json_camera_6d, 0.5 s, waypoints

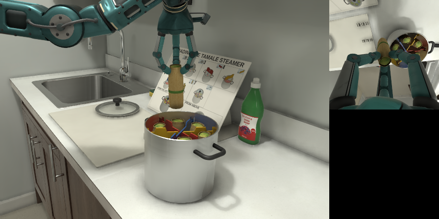R 30 -112 774, 3 92 40, -6 40 -92, 26, tips 0 -18 150, 19 11 151, -20 12 151. Camera 449, 2 -94 -35
{"arm": {"position": [0.030, -0.112, 0.774], "rotation": [0.998, -0.003, -0.061, -0.055, 0.396, -0.916], "gripper": 0.026, "thumb": [0.000, -0.018, 0.150], "index": [0.019, 0.011, 0.151], "middle": [-0.020, 0.012, 0.151]}}

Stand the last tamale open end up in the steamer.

{"arm": {"position": [0.022, -0.114, 0.670], "rotation": [0.820, 0.233, -0.523, -0.567, 0.207, -0.797], "gripper": 0.010, "thumb": [0.000, -0.014, 0.148], "index": [-0.010, 0.004, 0.135], "middle": [0.008, 0.006, 0.136]}}
